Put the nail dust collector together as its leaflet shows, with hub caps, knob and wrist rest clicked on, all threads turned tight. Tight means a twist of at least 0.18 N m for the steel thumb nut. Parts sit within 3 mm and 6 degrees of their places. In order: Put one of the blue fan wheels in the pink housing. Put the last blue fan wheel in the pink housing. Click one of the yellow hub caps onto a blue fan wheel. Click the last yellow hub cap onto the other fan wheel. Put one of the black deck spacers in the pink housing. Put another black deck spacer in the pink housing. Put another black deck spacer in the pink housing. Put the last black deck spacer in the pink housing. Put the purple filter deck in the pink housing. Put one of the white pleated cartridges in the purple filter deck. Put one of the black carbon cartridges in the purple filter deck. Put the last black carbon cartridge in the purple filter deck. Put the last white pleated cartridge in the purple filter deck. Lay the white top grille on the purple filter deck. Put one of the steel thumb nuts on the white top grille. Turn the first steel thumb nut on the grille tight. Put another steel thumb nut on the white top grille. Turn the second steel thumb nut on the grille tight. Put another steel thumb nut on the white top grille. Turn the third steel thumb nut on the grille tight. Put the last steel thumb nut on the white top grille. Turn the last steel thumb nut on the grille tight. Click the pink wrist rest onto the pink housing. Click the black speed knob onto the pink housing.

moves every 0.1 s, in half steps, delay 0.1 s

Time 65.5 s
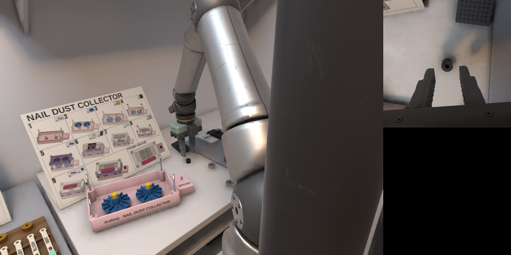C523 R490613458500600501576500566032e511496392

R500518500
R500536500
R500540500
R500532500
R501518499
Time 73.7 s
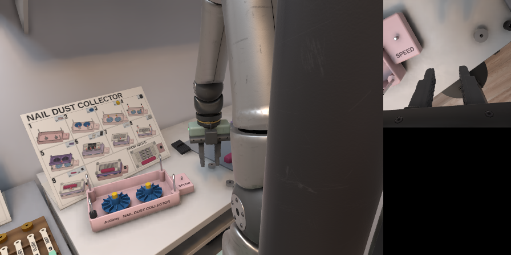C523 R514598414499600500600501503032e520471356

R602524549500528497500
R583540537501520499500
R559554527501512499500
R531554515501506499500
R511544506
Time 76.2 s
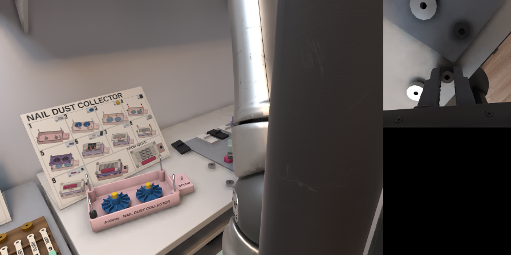C523 R536617424500600500599500484017e526482377

R439430503500498500500
R415434504500496500500
R399446505500496500500
R391454505500496500500
R392456503500496500500
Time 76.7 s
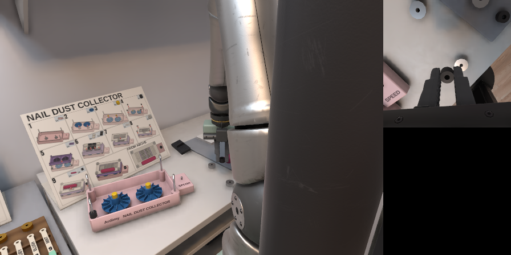C523 R512600425500600500599500487017e516475364

R392456503499496501500
R391456505499496501500
R391458505500496500500
R392462503500496500500
R401480504500496500500
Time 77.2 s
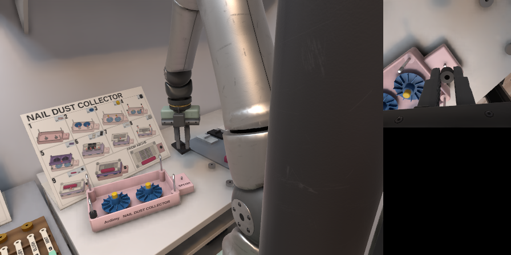C523 R482588427500600500600500491017e507474360

R415502504500496500500e473516518
R445522503
R476532501
R493522498
hold
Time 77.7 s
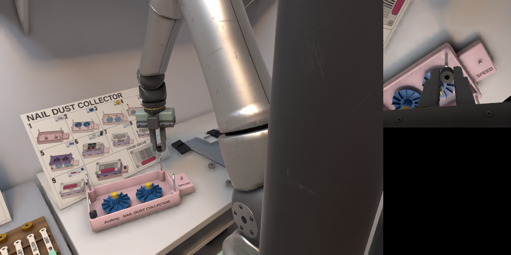C523 R469593428501600500600499493017e501478364

hold
hold
R501502501
R501506501
R499510501
R499510501
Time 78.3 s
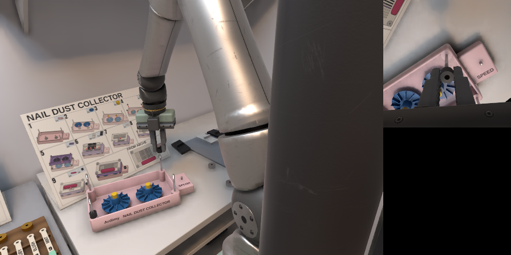C523 R469594428500600500600500493017e501479365

R499510501
R500512500
R500512500
R500510500
R500510500
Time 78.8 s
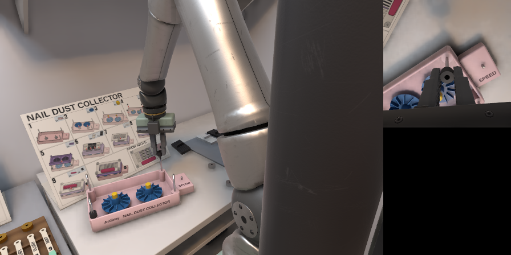C523 R469597428500600500600500493017e500480367

R500508500
hold
hold
R500520500
R500542500
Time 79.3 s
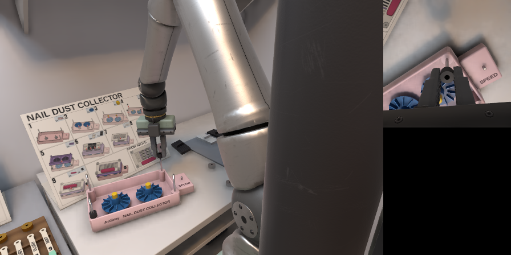C523 R469598428500600500600500493017e499481368

R500546500
R500540500501500501500
R500534500
R500528500500500500512
R500514500
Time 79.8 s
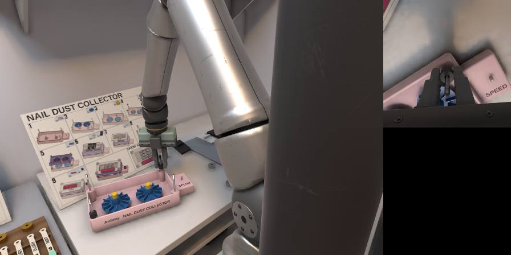C523 R469610428500600500600500493019e497485373

hold
hold
hold
hold
R500478500
R500452500
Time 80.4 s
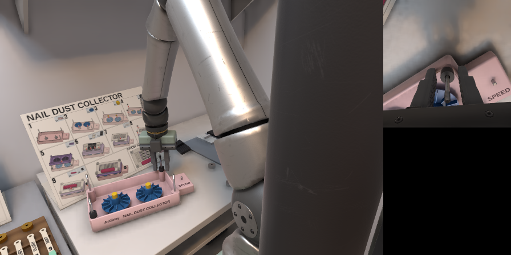C523 R469607428500600500600500493029e497484372

R506422500
R517406503500498500503
R555426508
R593462513499498501500
R613496517499496501500
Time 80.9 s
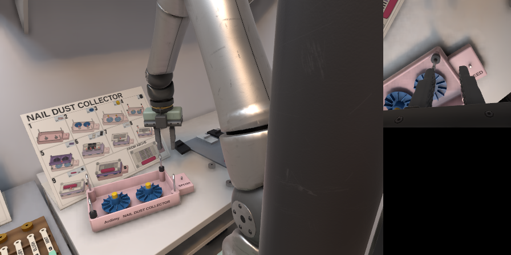C523 R481590429499600500600501494032e507476363

R617514515499496499500
R617522515500496497500
R618524517500496500500
R618522517500496500500
R617522518500496500500
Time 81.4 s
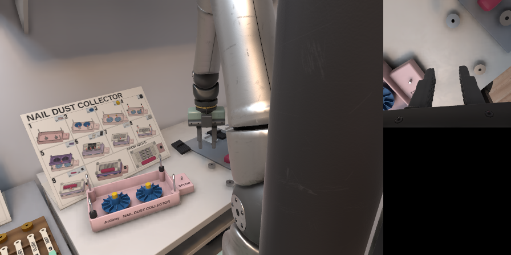C523 R514596433499600500600501498032e518476367

R616524517501496499500
R613530517501496499500
R596540513
R573550510499498499500
R544550505
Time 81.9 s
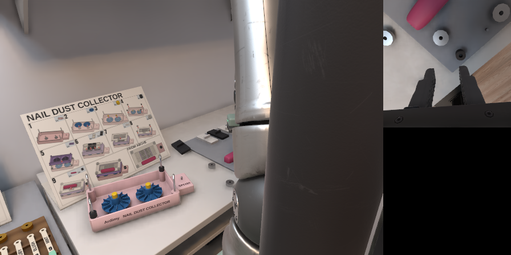C523 R541606437500600499600500502032e528481376

R520542503
R504522502
R500506500
hold
hold
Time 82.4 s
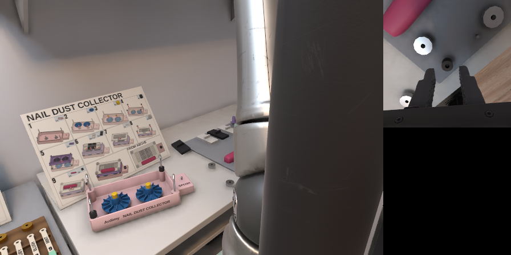C523 R544611437500600500600500502032e530484380

R500518500
R500536500503500500500
R500542500
R500532500
R500518500
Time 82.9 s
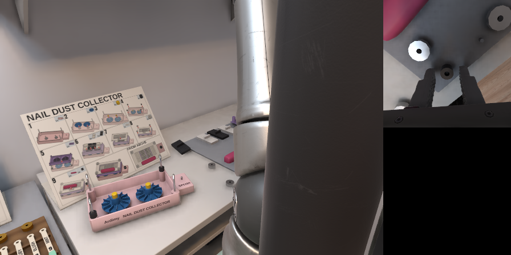C523 R544619437500600501600500502032e531488384

R500506500
hold
R499500499500500500468
hold
hold
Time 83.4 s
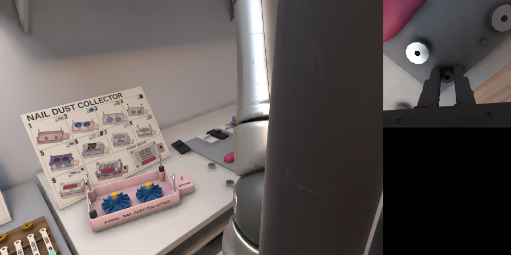C523 R544620437500600501600500502017e531488385

hold
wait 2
R497478500
R490454496
R468436478
R443430463499502501500
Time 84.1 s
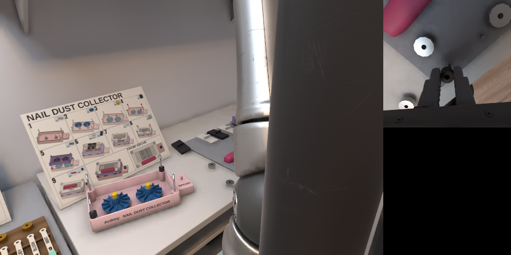C523 R541611435500600501600500502017e528483378

R420436452497504500500
R408450444499504499500
R402458441500504500500
R404460440499504501500
R404460440499504501500
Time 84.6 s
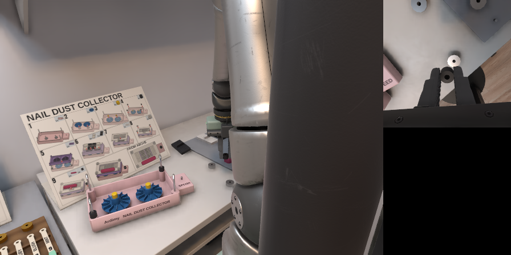C523 R516597420500600501600500498017e519472358

R401460440499504501500
R402460439499504501500
R404466440499504501500
R409484443500504500500
R422504453
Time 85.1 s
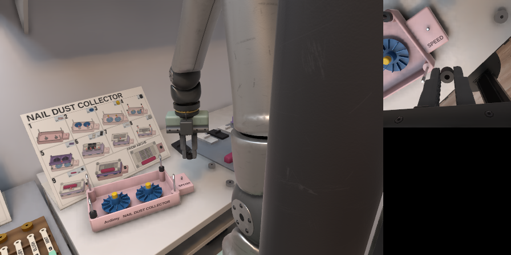C523 R489588404500600501600500494017e516468343

R450522471499502501500
R478532485
R494524497
hold
R500500500
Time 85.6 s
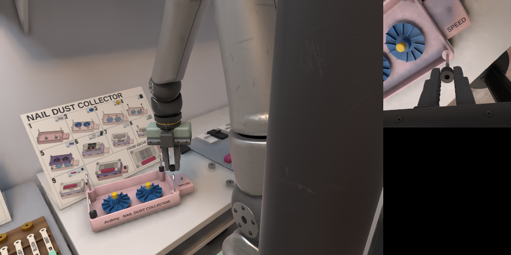C523 R482593400500600500600500493017e513469345

hold
hold
R501506501
R501510501499500499500
R500512500
R500510500
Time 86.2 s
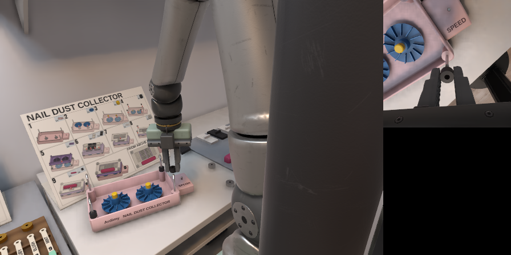C523 R482595400500600499600500493017e512469347

R500510500
R500512500
R500512500
R500510500
R500506500
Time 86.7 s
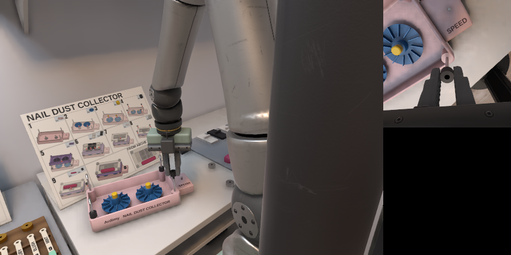C523 R482598400500600499600500493017e510470349

hold
hold
R500520500
R500540500
R500546500
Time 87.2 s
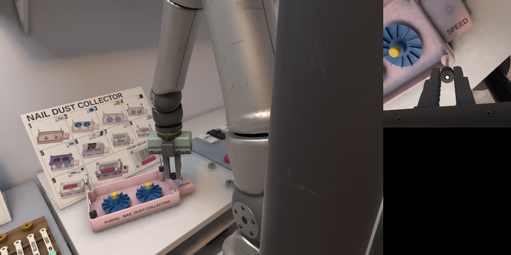C523 R482602400500600499600500493017e508472352

R500540500
R500534500
R500528500500500500511
R500514500
hold
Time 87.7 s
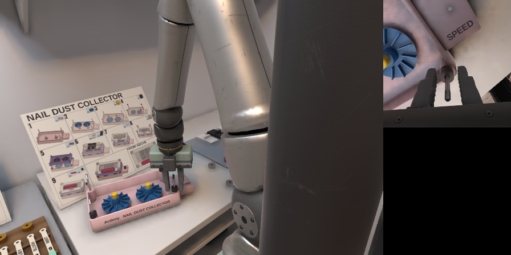C523 R482611400500600499600499493028e504475359

hold
R500500500
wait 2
R500476500
R501446501
R503414500
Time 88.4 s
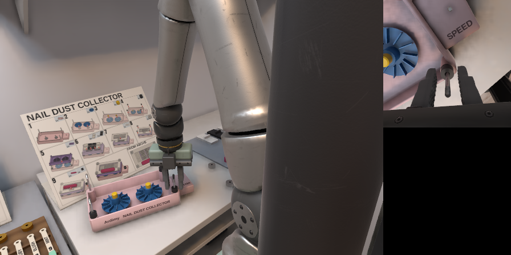C523 R482605400500600500600500493028e507472354

R510398507503498500504
R545416526507490504500
R581450547510484507500
R601486559514480509500
R606508562515480510500
